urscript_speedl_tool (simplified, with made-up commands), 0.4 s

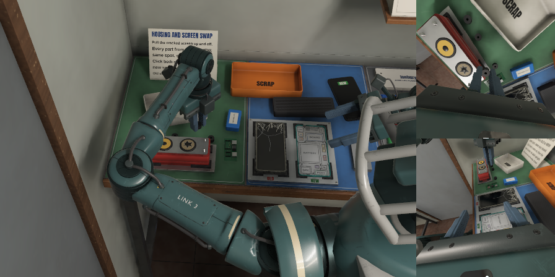R 290 863 734, -86 51 5, 6 0 100, 78. L -28 924 803, 0 100 1, 74 0 67, 16. Base. Camera 1010, 0 77 63, 100 0 0

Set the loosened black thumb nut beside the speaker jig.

right: speedl(in_tool([0.000, 0.000, 0.000, 0.00, 0.00, 0.00]), a=5)
right: rq_move(73)
left: speedl(in_tool([0.043, 0.007, 0.078, 0.00, -0.01, 1.66]), a=5)
left: rq_move(239)
set_base([0.000, 0.000, 0.000])
